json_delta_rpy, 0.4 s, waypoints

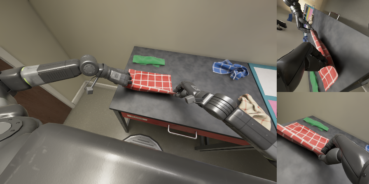R 386 -105 928, 11 40 -91, 96 21 21, 0, tips 14 38 125, 17 50 125, 4 50 127, -13 47 122, -28 49 109. L 385 167 928, 45 -10 -89, 12 99 -5, 0, tips 11 -41 125, 22 -47 125, 4 -50 126, -13 -47 122, -27 -49 110. Base. Head 14 58. Camera 65 17 1410, 50 13 -85, 24 -97 0

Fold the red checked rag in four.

{"right": {"position": {"x": 4.1, "y": 0.3, "z": 10.5}, "rotation": {"roll": 0.1, "pitch": -0.4, "yaw": 0.1}, "thumb": {"thumb_x": 4.1, "thumb_y": 23.6, "thumb_z": -9.1}, "index": {"index_x": 2.3, "index_y": -12.8, "index_z": -5.4}, "middle": {"middle_x": 0.7, "middle_y": -9.2, "middle_z": -4.7}, "ring": {"ring_x": 0.0, "ring_y": 0.7, "ring_z": 0.0}, "little": {"little_x": 0.1, "little_y": 0.7, "little_z": 0.0}}, "left": {"position": {"x": 4.1, "y": -0.5, "z": 6.9}, "rotation": {"roll": 0.4, "pitch": 0.6, "yaw": 0.5}, "thumb": {"thumb_x": 5.9, "thumb_y": -23.5, "thumb_z": -9.2}, "index": {"index_x": -2.1, "index_y": 10.8, "index_z": -4.9}, "middle": {"middle_x": 0.5, "middle_y": 6.8, "middle_z": -3.3}, "ring": {"ring_x": 0.0, "ring_y": 0.1, "ring_z": 0.0}, "little": {"little_x": 0.1, "little_y": 0.0, "little_z": 0.0}}}
